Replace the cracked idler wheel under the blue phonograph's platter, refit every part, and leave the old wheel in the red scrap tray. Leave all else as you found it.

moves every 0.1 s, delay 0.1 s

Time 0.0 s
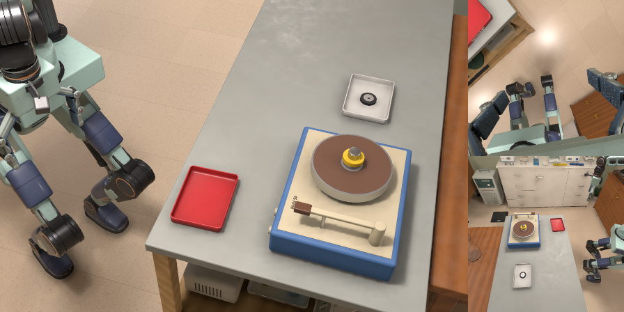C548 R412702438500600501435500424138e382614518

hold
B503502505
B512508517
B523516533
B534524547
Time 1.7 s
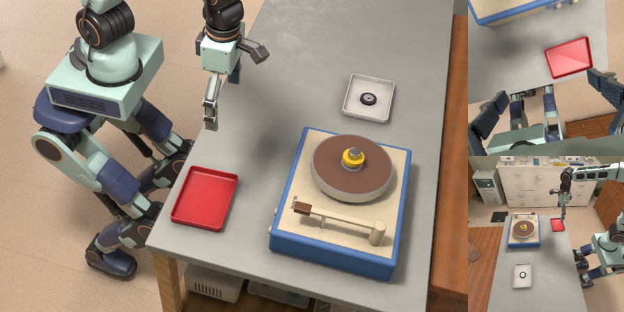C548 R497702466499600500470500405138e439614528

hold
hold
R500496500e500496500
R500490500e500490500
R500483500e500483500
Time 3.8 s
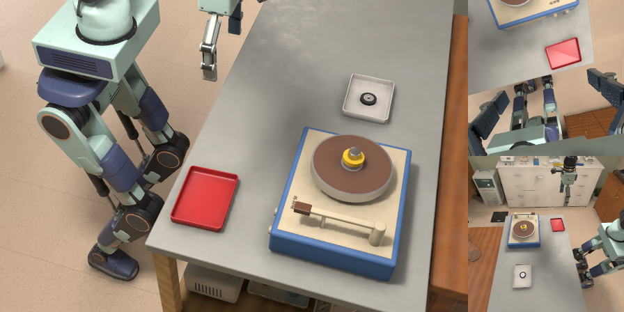C548 R497670466500600501470500405138e438581528

hold
R500498500500501500460
R501495500500508500460
R504491499500515500460
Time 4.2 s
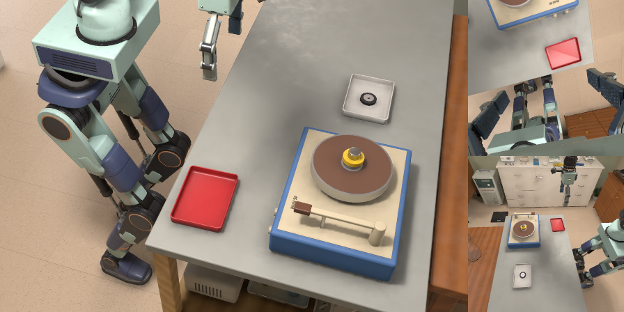C548 R497669466500600500468500405135e438582528

R511491498500517500460
R518493497500518500460
R524499496500518500460
R527504495500518500460
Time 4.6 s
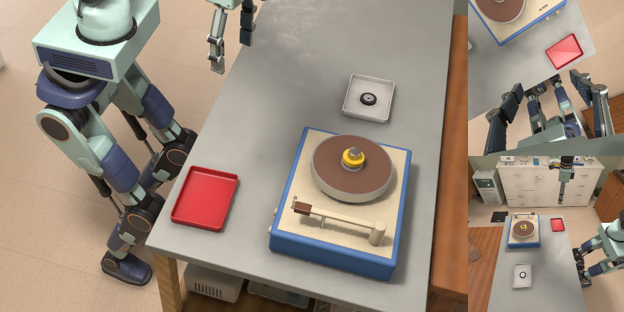C548 R503666465499600500444500417082e441582527

R529509494500517500469
R529512494500517499500
R528513495500518499500
R527514495500518499500
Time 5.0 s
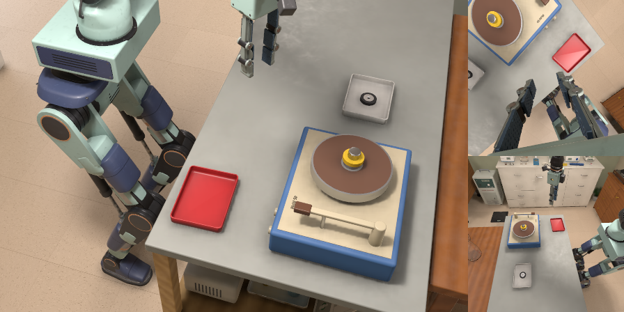C548 R516670462499600501424500435044e451585521

R526515495499517500500
R526515495499517500500
R526515495500518499500
R525516495500518499500
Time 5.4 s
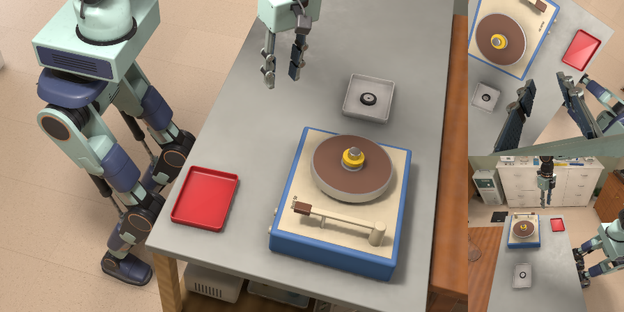C548 R526676460499600500411499455044e461590517

R525517495500518499500
R526517496499518499500
R526517495499518500500
R525517495500517500500
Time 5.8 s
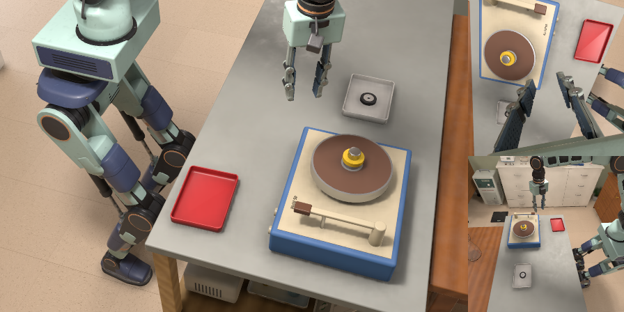C548 R538684458499600500401500485044e471597513

R525517496500517499500
R524517495499518499500
R525518496499518499500
R525519496500517499500
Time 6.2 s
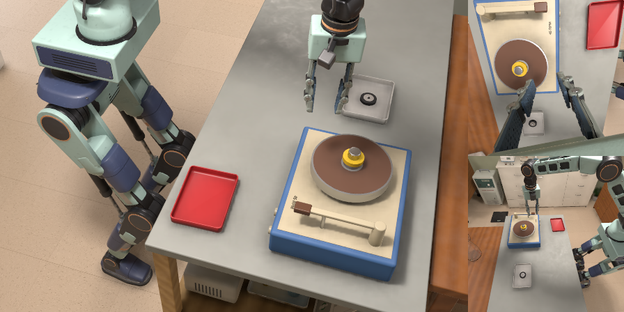C548 R549692456499600500401499512044e481605510

R524518495500517499500
R523518495500518499500
R523518496500518500500
R522518496499518500500
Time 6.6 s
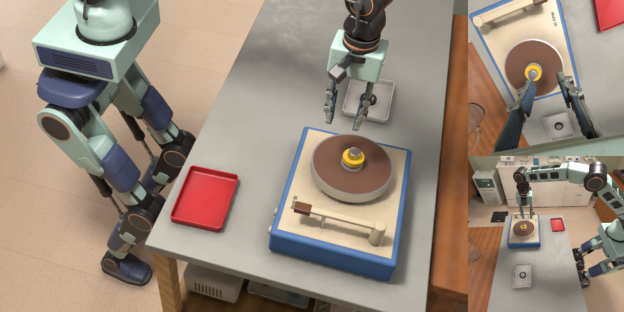C548 R560700454500600501408499539044e490616507

R519518497499517499500
R515516498500516499500
R508514498500510499500
R504512499
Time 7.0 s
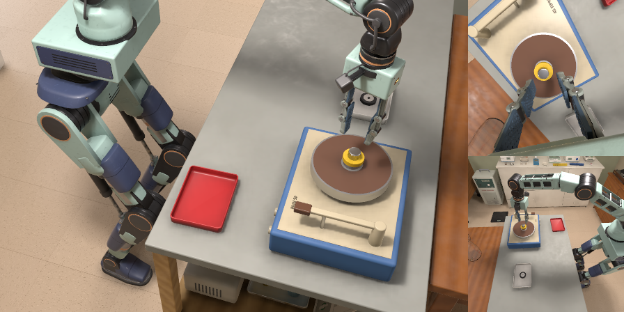C548 R567708452499600500420499560044e497628505

R502506500
hold
hold
hold
hold
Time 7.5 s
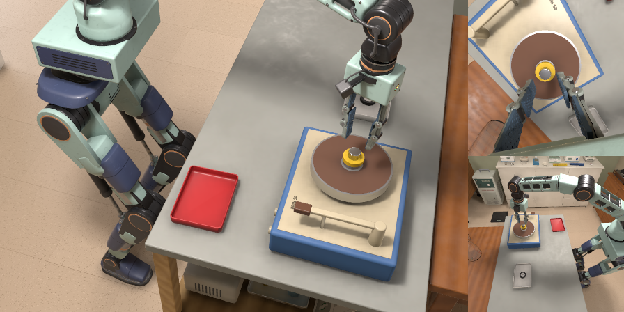C548 R568710452500600500421500561044e498629504

hold
R499499500
hold
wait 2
R500507498
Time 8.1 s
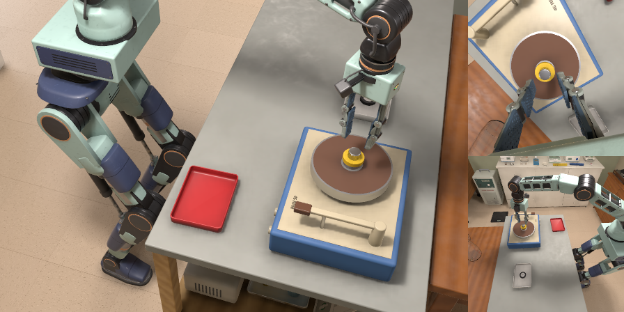C548 R568710452500600500421500561044e497629505

R499514497
R499518497
R499519498
R500517499
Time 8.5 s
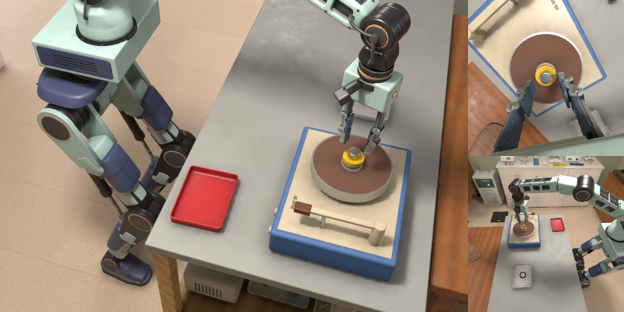C548 R567715451500600500421500561044e498630504

R500513500
R500506500
R500502500
hold
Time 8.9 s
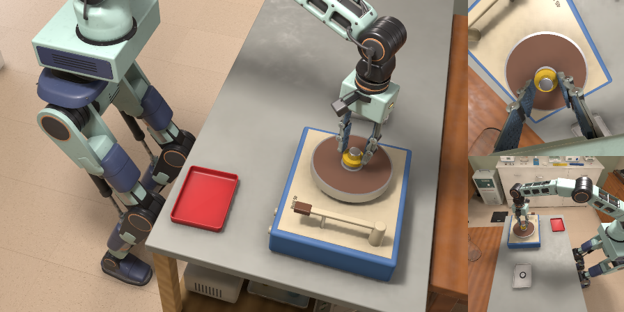C548 R567721451500600500421500561044e499632504

R500500500500500500471
hold
hold
hold
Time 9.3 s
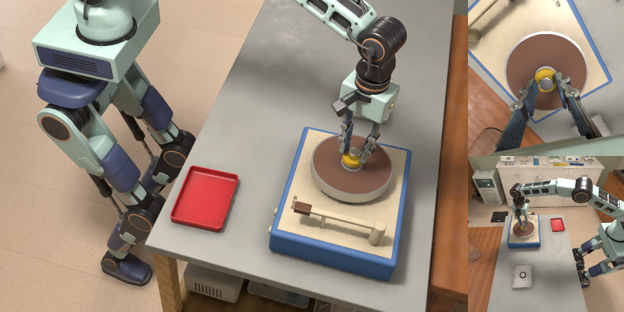C548 R567721451500600500421500561035e499632504

hold
hold
hold
hold
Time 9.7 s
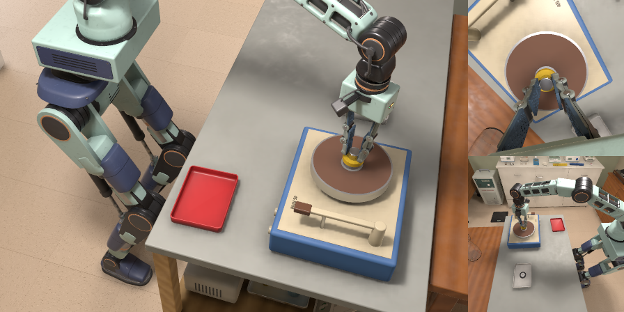C548 R567721451500600500421500561025e499632504

R500500500500477500500
R500500500500454501500
R500500500500445501500
R499500500500445500500
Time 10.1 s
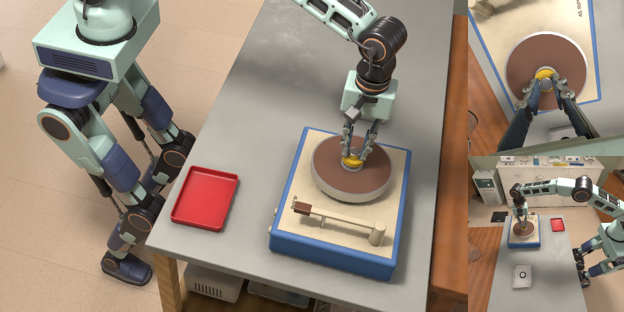C548 R567721451500600500402500521024e498632502

R499500500500445501500
R499500500500446501500
R499500499500446501500
R498500499500445501500
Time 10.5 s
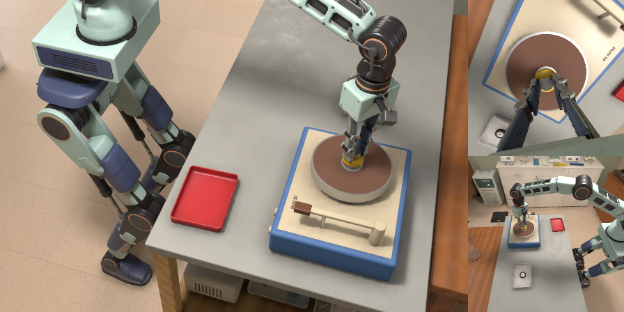C548 R568721451500600500419500441024e496631499

R498500499500445501500
R498500499499445501500
R498500499499445501500
R498500498499445501500
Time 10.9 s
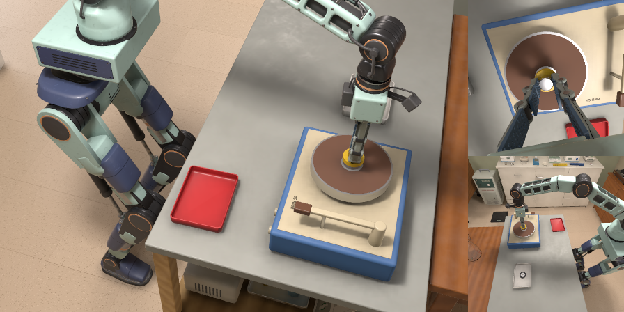C548 R568721451501600500489500401024e494631496

R498501498499445501500
R498501498499445501500
R498501498499445501500
R498501497499445501500
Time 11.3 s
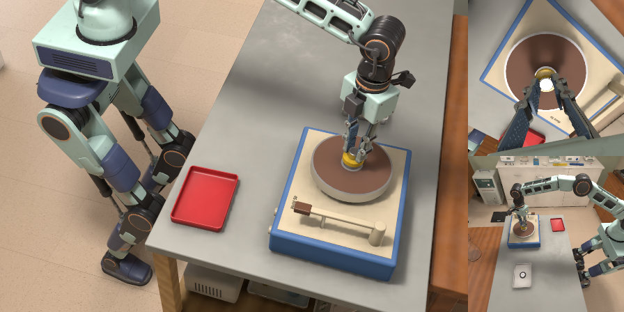C548 R568720452500600500567500426024e492632493

R498501497499445501500
R498501497499446501500
R498501497499445501500
R498501497500445501500
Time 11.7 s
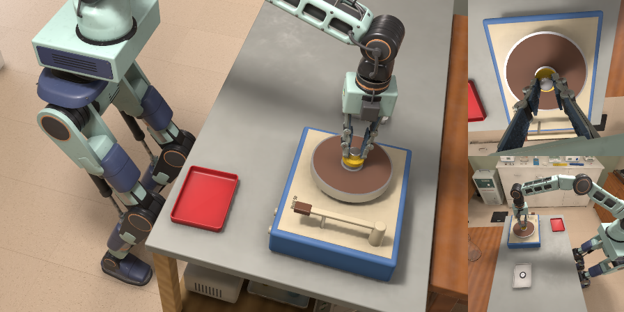C548 R568720452500600500600500500024e491633490

R498501497500445501500
R498501497499449501500
R499501497499468500500
hold
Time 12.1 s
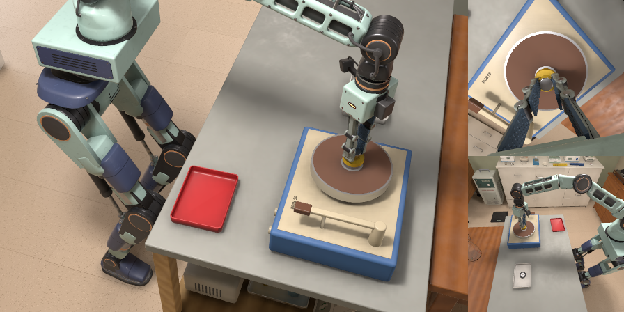C548 R568720452500600500572499570024e489634488

R499501497
hold
R500500500500500500500
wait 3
R499501498500503500512
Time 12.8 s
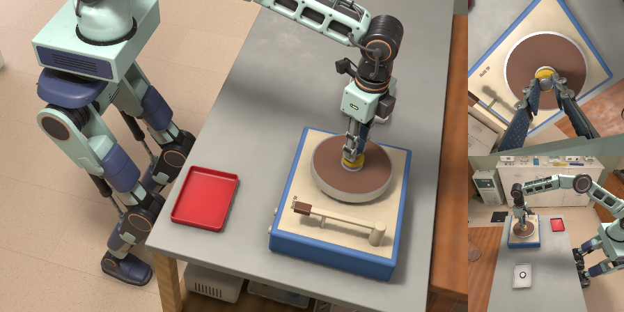C548 R568720452500600500569499573024e489634487

R498501497500508500500
R498501497500524500500
R500500500500542500500
R501500501500551500500
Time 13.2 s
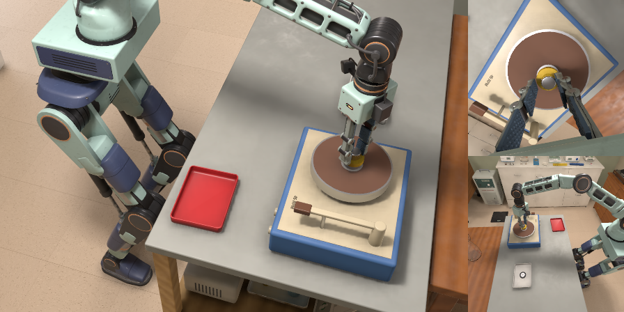C548 R567721451500600500585500553037e489633487

R501500500500554500500
R500500500500555500500
R500500501500555500500
R500499501500555499500
